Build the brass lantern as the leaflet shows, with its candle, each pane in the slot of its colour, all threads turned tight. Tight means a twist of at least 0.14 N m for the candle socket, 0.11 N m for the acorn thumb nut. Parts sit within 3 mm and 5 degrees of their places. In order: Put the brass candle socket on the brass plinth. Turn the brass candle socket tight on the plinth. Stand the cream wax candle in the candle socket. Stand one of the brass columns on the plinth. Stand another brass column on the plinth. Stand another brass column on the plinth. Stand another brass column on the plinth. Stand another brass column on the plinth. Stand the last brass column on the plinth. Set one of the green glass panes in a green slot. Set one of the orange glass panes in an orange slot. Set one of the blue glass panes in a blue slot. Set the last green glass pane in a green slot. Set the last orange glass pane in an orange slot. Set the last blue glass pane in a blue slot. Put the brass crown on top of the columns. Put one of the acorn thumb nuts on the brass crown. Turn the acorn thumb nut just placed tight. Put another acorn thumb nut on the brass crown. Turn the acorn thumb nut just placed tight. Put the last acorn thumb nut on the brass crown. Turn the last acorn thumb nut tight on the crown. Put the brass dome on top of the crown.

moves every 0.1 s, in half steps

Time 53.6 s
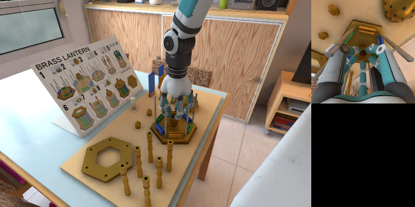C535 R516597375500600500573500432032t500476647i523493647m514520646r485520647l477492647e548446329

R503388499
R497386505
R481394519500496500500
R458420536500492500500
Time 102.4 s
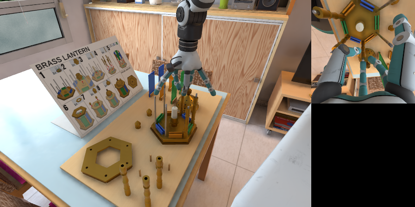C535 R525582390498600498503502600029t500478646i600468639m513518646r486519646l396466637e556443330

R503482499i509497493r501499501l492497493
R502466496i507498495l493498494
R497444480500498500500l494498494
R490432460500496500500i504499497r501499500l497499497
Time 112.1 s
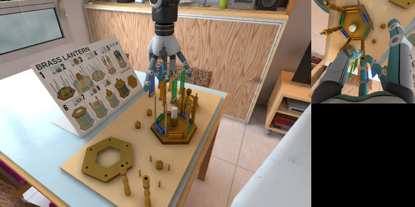C535 R507572390501600499448501585009t500486646i590470645m507510646r492510647l410471645e550443326

R503554499
R503540499t500512493m495491494r506489493
R503524499t500504498m498497498r502496498
R503510499t500499500m500501500r500501500
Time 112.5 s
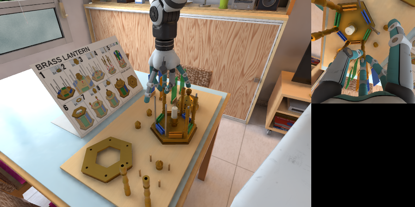C535 R507582390501600499448501585010t500486647i590470645m507510646r492510647l410471645e547447331

hold
Rm500501500r499501500
Rt500500499
Rt500497499m502502499r498502499
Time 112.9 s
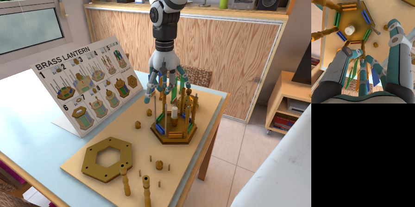C535 R507582390501600499448501585014t500484647i590470645m508512647r491512647l410471645e547447331

Rt500493499i508498496m505506499r496506499l493498496
Rt500493500i513496492m505506500l487496492
Rt500497501i516495489l487496492
R501496498i514496490l488496491
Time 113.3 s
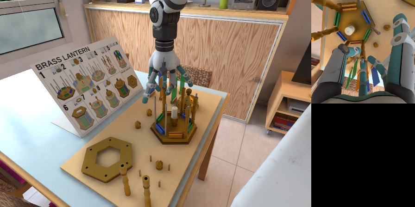C535 R507582390501600499448501585027t500477646i601467638m512517646r488517646l399467639e547447331

R501482498i510497492l489496491
R500462496i506498495
R494440478500498500500i503499497
R485434453500494500500i502499498l498499498
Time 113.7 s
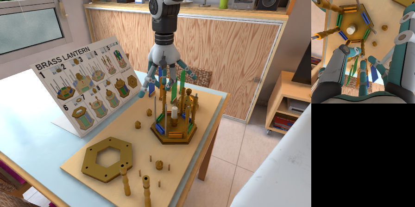C535 R506574389501600499447501585028t500478647i612464630m513518646r487518646l389464630e549444326

R473456419500488500500
R466488395500484500500i503499497
R463506384500482500500i503499497
R461510383500480500500
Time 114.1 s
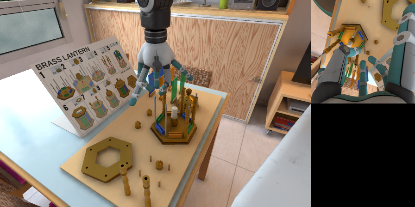C535 R499570368501600500438500579028t500478647i612464630m513518646r487518646l388463629e551438314

R461508383499478502500
R464508382497478501500
R464508382497480501500
R463508384499480502500
